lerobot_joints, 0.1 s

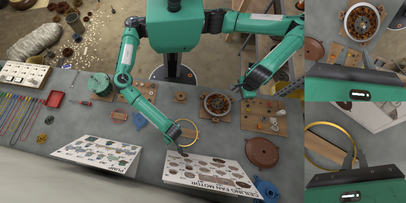R joints 92 8 -108 59 -79 76 15, 720 -25 833, -1 -1 -100, 56 -83 0, 18. L joints 117 64 -107 113 -77 91 -40, 513 341 1008, 0 -1 -100, -100 -3 0, 43. Torso joints 562. Base. Camera 864 -38 1810, -38 -11 -92, -2 99 -12
{"right_j1.pos": 92.2, "right_j2.pos": 7.9, "right_j3.pos": -108.4, "right_j4.pos": 59.1, "right_j5.pos": -78.7, "right_j6.pos": 76.0, "right_j7.pos": 15.3, "right_grip.pos": 16, "left_j1.pos": 116.6, "left_j2.pos": 64.0, "left_j3.pos": -107.3, "left_j4.pos": 113.2, "left_j5.pos": -76.9, "left_j6.pos": 91.3, "left_j7.pos": -40.5, "left_grip.pos": 39, "t1.pos": 562.2, "forward.pos": 0.0, "left.pos": 0.0, "turn_left.pos": 0.0}

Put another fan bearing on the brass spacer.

{"right_j1.pos": 92.2, "right_j2.pos": 7.9, "right_j3.pos": -108.4, "right_j4.pos": 59.1, "right_j5.pos": -78.7, "right_j6.pos": 76.0, "right_j7.pos": 15.2, "right_grip.pos": 16, "left_j1.pos": 115.5, "left_j2.pos": 67.0, "left_j3.pos": -109.2, "left_j4.pos": 109.2, "left_j5.pos": -79.7, "left_j6.pos": 90.8, "left_j7.pos": -41.5, "left_grip.pos": 39, "t1.pos": 562.6, "forward.pos": 0.0, "left.pos": 0.0, "turn_left.pos": 0.0}
